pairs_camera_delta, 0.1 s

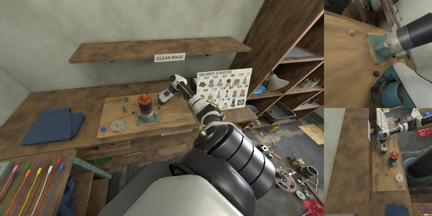R 4 -35 850, -22 39 89, -80 45 -39, 1, tips 15 35 124, 16 59 125, 6 43 74, -10 41 65, -21 39 59. Base. Head -44 49. Camera 664, 2 -65 -76

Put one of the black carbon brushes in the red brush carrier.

position x=+0 y=-1 z=+0 grip=-1 thumb thumb_x=+1 thumb_y=+8 thumb_z=-2 index index_x=+1 index_y=-6 index_z=-2 middle middle_x=+0 middle_y=+0 middle_z=-2 ring ring_x=+0 ring_y=+0 ring_z=-3 little little_x=+1 little_y=+0 little_z=-3 | base forward=+0 left=+0 turn_left=+0.0 | head pan=+0.1 tilt=+0.0
